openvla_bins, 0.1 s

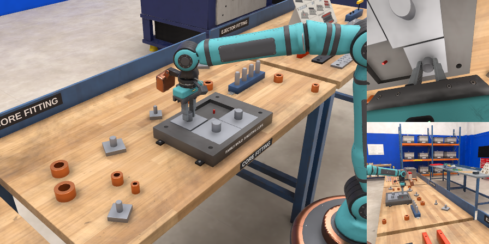R 20 -24 1379, 3 86 52, -67 40 -63, 26. Camera 1619, -2 -86 -51

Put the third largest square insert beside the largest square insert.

128 129 129 128 128 128 38
